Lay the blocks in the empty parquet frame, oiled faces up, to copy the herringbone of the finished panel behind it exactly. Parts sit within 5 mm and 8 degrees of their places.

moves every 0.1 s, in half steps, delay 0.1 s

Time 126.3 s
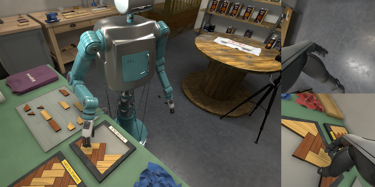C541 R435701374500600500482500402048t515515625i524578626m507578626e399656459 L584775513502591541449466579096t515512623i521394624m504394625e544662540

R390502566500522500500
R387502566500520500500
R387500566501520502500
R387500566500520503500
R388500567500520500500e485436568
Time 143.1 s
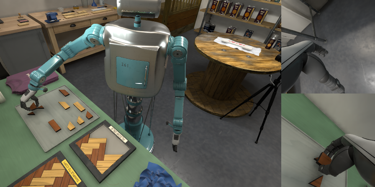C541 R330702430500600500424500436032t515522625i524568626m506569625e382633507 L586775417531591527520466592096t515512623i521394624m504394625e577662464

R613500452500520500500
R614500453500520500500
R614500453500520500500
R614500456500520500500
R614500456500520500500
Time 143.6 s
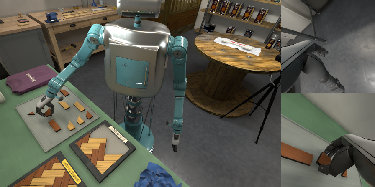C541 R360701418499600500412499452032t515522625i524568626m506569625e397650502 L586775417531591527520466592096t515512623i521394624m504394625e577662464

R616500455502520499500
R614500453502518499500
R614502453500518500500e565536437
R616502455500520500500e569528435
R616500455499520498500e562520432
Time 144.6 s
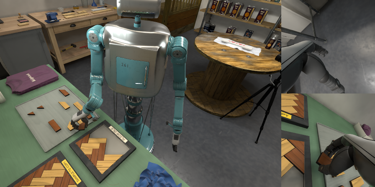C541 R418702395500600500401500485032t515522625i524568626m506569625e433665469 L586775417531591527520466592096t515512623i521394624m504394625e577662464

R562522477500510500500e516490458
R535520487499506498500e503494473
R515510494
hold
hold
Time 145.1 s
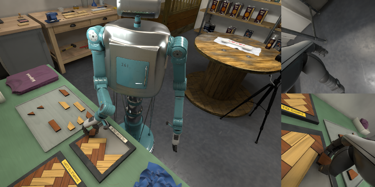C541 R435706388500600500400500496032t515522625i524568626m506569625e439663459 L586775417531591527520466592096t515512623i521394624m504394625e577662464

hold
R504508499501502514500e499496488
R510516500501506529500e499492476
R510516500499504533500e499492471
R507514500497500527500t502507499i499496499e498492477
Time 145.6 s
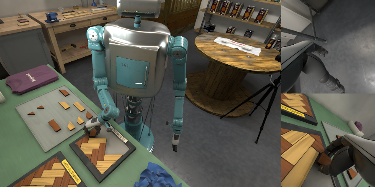C541 R436708388487599500401487498032t515522625i524568626m506569625e439662457 L586775417531591527520466592096t515512623i521394624m504394625e577662464

R503512500499500516500e499494486
R500510500
hold
hold
hold
Rt500503499i500498500m500499500
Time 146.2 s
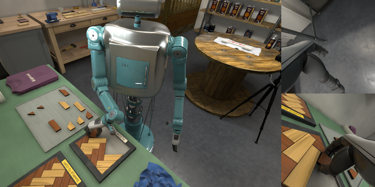C541 R437710388477597500403477498032t516522625i524568625m506569625e439661453 L586775417531591527520466592096t515512623i521394624m504394625e577662464

Rt499500500i500499500m500499500
Rt500499500i500501500m500501500
Rt500498500i500502500m500502500
Ri500503500m500503500
Rt500497500i500503500m500503500
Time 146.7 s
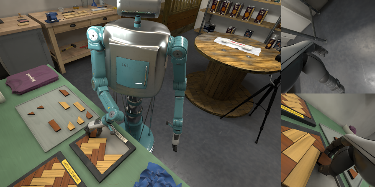C541 R437710388477597500403477498035t516520625i524570626m506570625e439661453 L586775417531591527520466592096t515512623i521394624m504394625e577662464

Rt500494500i500506500m500505500
hold
Rm500503500
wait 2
R500500500t499497500
R500498500
hold
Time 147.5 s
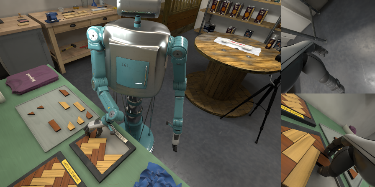C541 R437710388477597500403477498045t515516624i524577626m506576625e439661453 L586775417531591527520466592096t515512623i521394624m504394625e577662464

R497498500t500501500
R492498499t500502500
R488500497
R485500493t500502500
R488500494
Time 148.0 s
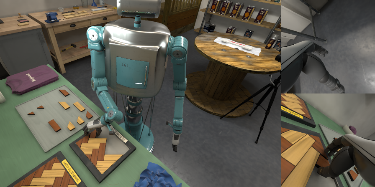C541 R435710388477597500403477498046t515516624i524577626m506576625e438661454 L586775417531591527520466592096t515512623i521394624m504394625e577662464

hold
R503500500
R507500502
R507492502501500487500t501502500
R498478501502500462500
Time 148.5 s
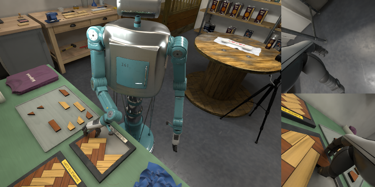C541 R435710387478598500402478498045t515517624i524577626m506576625e438661453 L586775417531591527520466592096t515512623i521394624m504394625e577662464

R494476502501500457500
R496486501
R500496500501500494500
hold
hold
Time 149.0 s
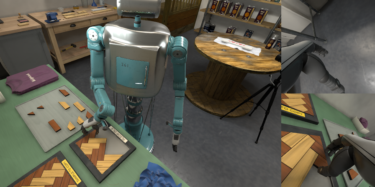C541 R435706388500600500400500498044t515517625i524577626m506576625e435662456 L586775417531591527520466592096t515512623i521394624m504394625e577662464

R484488505500494500500t500498500i500502500m500502500
R463478510500488500500
R436478517500478500500
R412484522500470500500e409498549
R396492527500464500500e393488564
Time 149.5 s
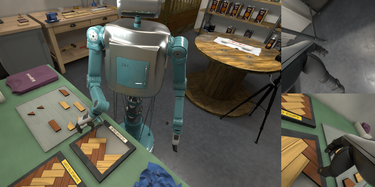C541 R425702390500600500401500486047t515516624i524578626m506578625e427663461 L586775417531591527520466592096t515512623i521394624m504394625e577662464

R390496529500460500500e392476572
R388498530500460500500e395464577
R386500531500460500500e397454576
R385500530500460500500e401440575
R388502530500460500500e409430569
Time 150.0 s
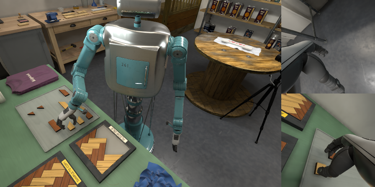C541 R396702398500600500412500452048t515516624i524578626m506578625e400655479 L586775417531591527520466592096t515512623i521394624m504394625e577662464

R394508528499462498500
R405518525499466498500
R424526518500474500500
R449530512498484501500
R476520508498492501500
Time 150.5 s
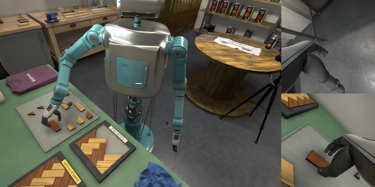C541 R371706404500600500431500428048t515516624i524578626m506578625e381639492 L586775417531591527520466592096t515512623i521394624m504394625e577662464

R492508503
hold
hold
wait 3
R502502499
hold
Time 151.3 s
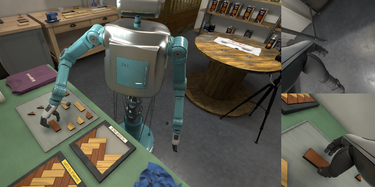C541 R369708405500600500432500426048t515516624i524578626m506578625e381638493 L586775417531591527520466592096t515512623i521394624m504394625e577662464

hold
hold
R500514500
R500528500
R500530500
R500522500
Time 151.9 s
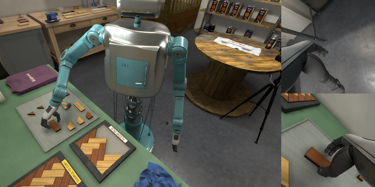C541 R370711405500600500432500426048t515516624i524578626m506578625e382639493 L586775417531591527520466592096t515512623i521394624m504394625e577662464

hold
R500504500
hold
hold
Rt500503500i500496500m500497500
Rt500506500i500494500m500495500
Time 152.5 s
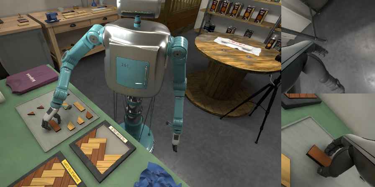C541 R370714405500600500432500426048t515516624i524578626m506578625e383641492 L586775417531591527520466592096t515512623i521394624m504394625e577662464

Ri500494500m500495500
Rt500505500i500494500m500495500
Rt500504500i500494500m500495500
Rt500504500i500493500m500495500
Rt500499500i500499500m500495500
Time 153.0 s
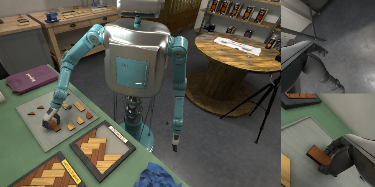C541 R370714405500600500432500426033t515522625i524570626m506570625e383641492 L586775417531591527520466592096t515512623i521394624m504394625e577662464

Rt500503499i499497499m500499500
Rt500508498i499496498m500499499
Ri499496499m500500499
R500498500m500498499
R500484500t501506499
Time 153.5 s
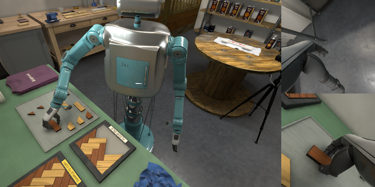C541 R370714405500600500432500426032t515522624i524569626m506570625e383641492 L586775417531591527520466592096t515512623i521394624m504394625e577662464

R503468500500498500500i500495499
R516458495502490499500
R532454489502476499500
R556460479500458500500e472466493
R580468471500444500500
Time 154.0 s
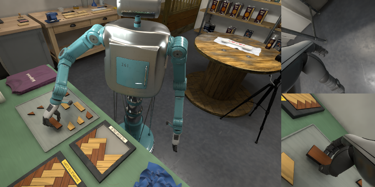C541 R374704403500600500442500419032t515522624i524569626m506570625e380636493 L586775417531591527520466592096t515512623i521394624m504394625e577662464

R596482465502432499500
R602494463500426497500
R604500463499424498500
R606500462499424498500
R608500461499422498500
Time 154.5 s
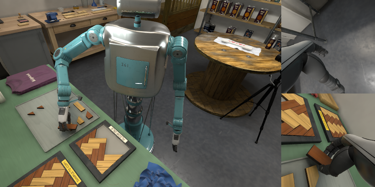C541 R400701394499600501502501400032t515522624i524569626m506570625e376633485 L586775417531591527520466592096t515512623i521394624m504394625e577662464

R608500461499422498500
R606498462500424497500
R608498461500424497500
R608498461499424498500
R606500462500424500500
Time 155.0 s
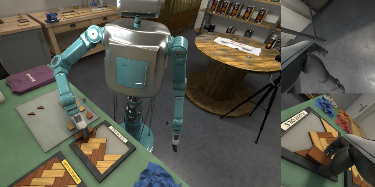C541 R428701384500600501566500425032t515522624i524569626m506570625e379636465 L586775417531591527520466592096t515512623i521394624m504394625e577662464

R606500462500422500500
R606500462499424498500
R600504464499428498500
R589512469500436500500
R569518476500450500500
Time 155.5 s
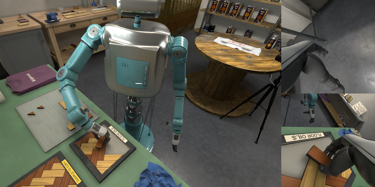C541 R456702374500600500599500483032t515522624i524569626m506570625e397639439 L586775417531591527520465592096t515512623i521394624m504394625e577662464

R545520484500466500500
R521514492498484501500
R506506498
hold
R500500500500500500500
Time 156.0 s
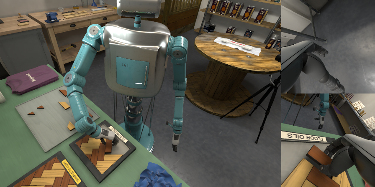C541 R464706371500600500600500504032t515522624i524569626m506570625e411639428 L586775417531591527520466592096t515512623i521394624m504394625e577662464

Rt502506499
hold
R500502500500500503500
R503508500499502516500
R507516500497506527500
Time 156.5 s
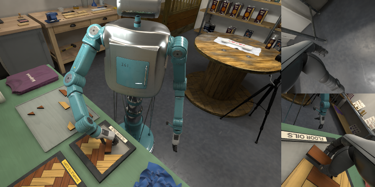C541 R464706371499600500600501504032t516522624i524569626m506569625e411639428 L586775417531591527520466592096t515512623i521394624m504394625e577662464

R509518498497504530500
R507518500499502526500
R504514499500500517500
R501510502
R501506502
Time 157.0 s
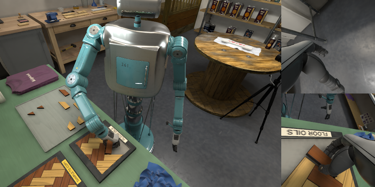C541 R465710371478597499597522502032t516522624i524569626m506569625e416638425 L586775417531591527520466592096t515512623i521394624m504394625e577662464

hold
hold
Rt500505500i499497500
Rt500502500i500499500m500499500
Rt500499500i500501500m500501500
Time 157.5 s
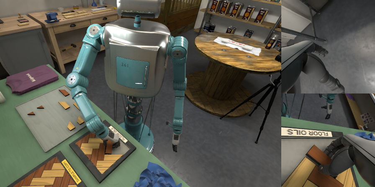C541 R465711371477597499597523502032t516522625i524568626m506569625e416638425 L586775417531591527520466592096t515512623i521394624m504394625e577662464

Ri500502500m500502500
Rt500499500i500503500m500503500
Rt500498500i500504500m500503500
Rt500495500i500508500m500505500
Rt500496500i500510500
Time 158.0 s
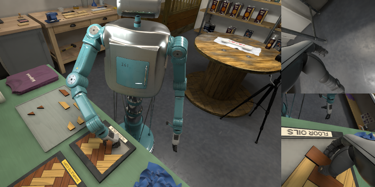C541 R465711371477597499597523502037t516519625i524570625m506573625e416638425 L586775417531591527520466592096t515512623i521394624m504394625e577662464

Rt500499500i500509500m500503500
Ri500508500
R500502500i500507500
R493498500i500507500
R486496501
R483496497
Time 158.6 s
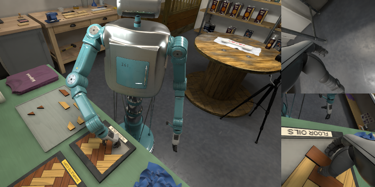C541 R464710371477597499597523502045t516517625i523579625m507576625e415638425 L586775417531591527520466592096t515512623i521394624m504394625e577662464

R487498492i500497501
R492500493i500495501
hold
R503500500
R507498502499500496500
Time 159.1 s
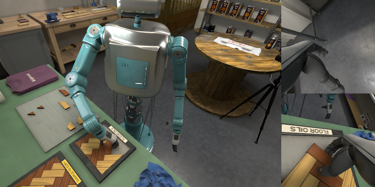C541 R462710370477597499597523502046t516517625i524578626m507578625e414637425 L586775417531591527520466592096t515512623i521394624m504394625e577662464

R502486503501500474500i500499499
R495472504502500456500
R493478500501500464500
R497492500
hold
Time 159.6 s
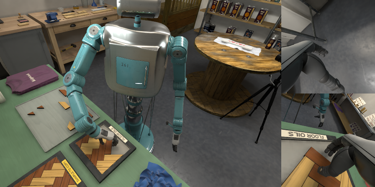C541 R462706371499600500600501502044t516517625i524577625m507577625e410639429 L586775417531591527520466592096t515512623i521394624m504394625e577662464

hold
R487490512500498500500t500498500i500502500m500502500
R470478527500494500500
R447478546500486500500m500501500
R429484562500482500500
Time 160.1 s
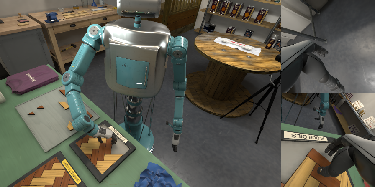C541 R461704372500600500600500503046t516516625i524578625m507578625e406639431 L586775417531591527520466592096t515512623i521394624m504394625e577662464

R414492573500480500500e425486553
R411496578500478500500
R408500580502476499500
R408500580502476499500
R406502581503476500500
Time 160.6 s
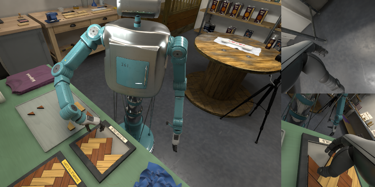C541 R438701392500600499597500523048t515515625i524578625m507578625e387635446 L586775417531591527520466592096t515512623i521394624m504394625e577662464

R406502581503476500500
R408500580501476502500
R408500580500478500500
R408500580500478500500
R406500581503476500500
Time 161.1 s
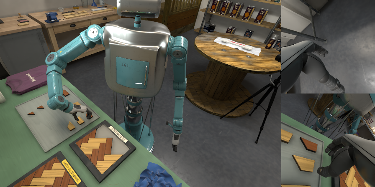C541 R413701414500600499590500543048t515515625i524578625m507578625e374628463 L586775417531591527520466592096t515512623i521394624m504394625e577662464

R408500580503476500500
R408502580501476502500e473454545
R408502580500476500500
R406502579500478500500
R412508577501478502500
